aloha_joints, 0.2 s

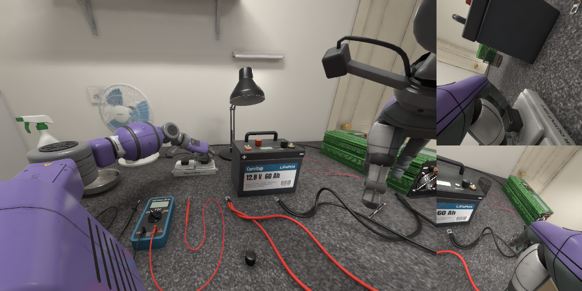R joints 136 12 -62 100 69 -115 78, 480 36 231, 0 0 -100, 100 0 0, 96, tips 15 -12 123, 21 106 124, 4 106 125, -13 107 122. L joints -43 95 75 73 119 -43 -75, 565 567 56, 43 31 -85, -73 67 -13, 30, tips 13 -29 123, 20 -73 125, 3 -74 125, -13 -67 122. Torso joints 338. Base. Head 46 20. Camera 173 65 359, 66 67 -34, 72 -70 0
[-0.744, 1.663, 1.316, 1.274, 2.073, -0.750, -1.309, 0.31, 0.013, -0.029, 0.123, 0.020, -0.073, 0.125, 0.003, -0.074, 0.125, -0.013, -0.067, 0.122, 2.367, 0.204, -1.078, 1.752, 1.203, -2.011, 1.362, 1.00, 0.015, -0.012, 0.123, 0.021, 0.106, 0.124, 0.004, 0.106, 0.125, -0.013, 0.107, 0.122, 0.338, 0.000, 0.000, 0.000, 0.798, 0.350]

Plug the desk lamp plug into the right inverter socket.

[-0.785, 1.683, 1.286, 1.245, 2.127, -0.733, -1.363, 0.15, 0.019, -0.065, 0.106, 0.020, -0.046, 0.117, 0.004, -0.061, 0.122, -0.012, -0.067, 0.122, 2.368, 0.197, -1.083, 1.736, 1.198, -2.005, 1.353, 1.00, 0.015, -0.012, 0.123, 0.021, 0.106, 0.124, 0.004, 0.106, 0.125, -0.013, 0.107, 0.122, 0.337, 0.000, 0.000, 0.000, 0.798, 0.350]
